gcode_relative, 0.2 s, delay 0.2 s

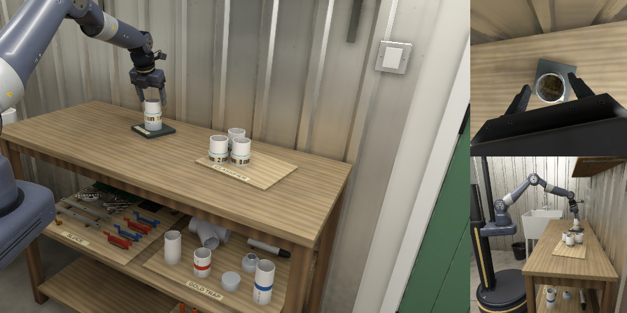R 735 -131 120, 35 -5 -94, -18 -98 -1, 78. Base. Camera -478 -554 490, 91 8 -42, 12 -99 7

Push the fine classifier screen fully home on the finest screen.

G91 G1 X-4.0 Y0.8 Z13.2
